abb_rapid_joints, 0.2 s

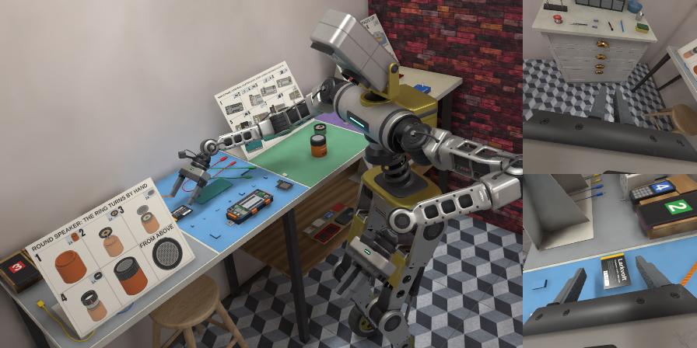R joints 31 48 -24 70 -103 43 -32, 616 -393 68, 74 28 -61, 36 -93 0, 89. L joints 56 104 -65 122 -125 34 48, 450 453 227, 80 7 -59, 9 -100 0, 14. Torso joints 437. Base. Camera 877 1229 1125, -28 -80 -53, -90 41 -13
T_ROB_R: MoveAbsJ [31.5,47.7,-23.6,70.1,-103.5,42.9,-31.5], vmax, fine, tool0;
T_ROB_R: g_MoveTo 88.8;
T_ROB_L: MoveAbsJ [56.3,103.9,-65.3,122.3,-125.5,34.1,48.3], vmax, fine, tool0;
T_ROB_L: g_MoveTo 14.3;
Set_torso [437.0];
Set_base [0.0,0.0,0.0];

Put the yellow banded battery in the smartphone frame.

T_ROB_R: MoveAbsJ [33.5,44.8,-24.4,65.1,-103.3,42.1,-35.0], vmax, fine, tool0;
T_ROB_L: MoveAbsJ [56.3,103.9,-65.3,122.3,-125.5,34.0,48.3], vmax, fine, tool0;
